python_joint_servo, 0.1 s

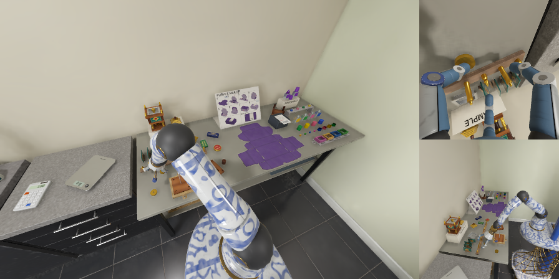R joints -34 44 -3 103 1 -2 -17, 583 309 46, 50 27 -82, 52 67 53, 81, tips 0 -47 147, 42 25 147, -43 25 147. Torso joints 582. Base. Camera 18 129 759, 68 -19 -70, -27 -96 0
arm.servo_j([-0.588, 0.774, -0.054, 1.805, 0.025, -0.038, -0.303])
arm.gripper.move(0.081)
arm.move_thumb(0.000, -0.047, 0.147)
arm.move_index(0.042, 0.025, 0.147)
arm.move_middle(-0.043, 0.025, 0.147)
torso.move(0.582)
base.move(0.000, 0.000, 0.000)

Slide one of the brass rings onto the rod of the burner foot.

arm.servo_j([-0.604, 0.755, -0.062, 1.856, 0.032, -0.068, -0.298])
arm.gripper.move(0.084)
arm.move_thumb(0.000, -0.052, 0.147)
arm.move_index(0.042, 0.024, 0.146)
